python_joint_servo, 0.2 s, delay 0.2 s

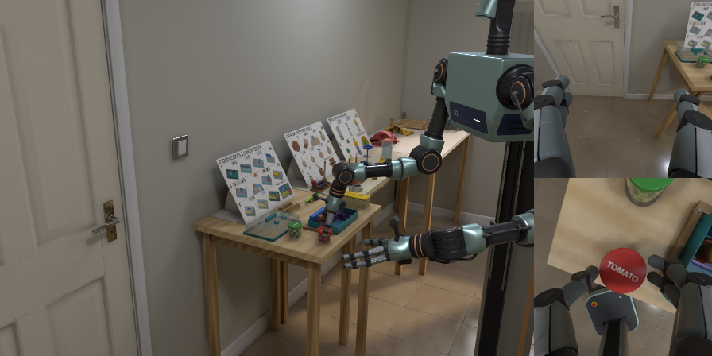R joints 8 -1 80 -6 -74 104, 517 -246 903, 25 -8 -97, -23 -97 2, 62, tips 0 -40 146, 12 39 147, -12 39 146. L joints -6 36 88 105 -39 9, 560 313 1082, 75 -58 -32, -62 -78 -4, 126, tips 0 75 145, 12 -74 147, -12 -74 147. Torso joints 934. Base. Camera 935 1459 1661, -11 -95 -30, -99 12 -1
right.servo_j([0.135, -0.021, 1.405, -0.101, -1.290, 1.819])
right.gripper.move(0.062)
right.move_thumb(0.000, -0.040, 0.146)
right.move_index(0.012, 0.039, 0.147)
right.move_middle(-0.012, 0.039, 0.146)
left.servo_j([-0.105, 0.624, 1.545, 1.835, -0.681, 0.164])
left.gripper.move(0.126)
left.move_thumb(0.000, 0.075, 0.145)
left.move_index(0.012, -0.074, 0.147)
left.move_middle(-0.012, -0.074, 0.147)
torso.move(0.934)
base.move(0.000, 0.000, 0.000)

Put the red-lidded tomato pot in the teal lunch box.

right.gripper.move(0.038)
right.move_thumb(0.000, -0.034, 0.145)
right.move_index(0.012, 0.031, 0.147)
right.move_middle(-0.012, 0.031, 0.146)
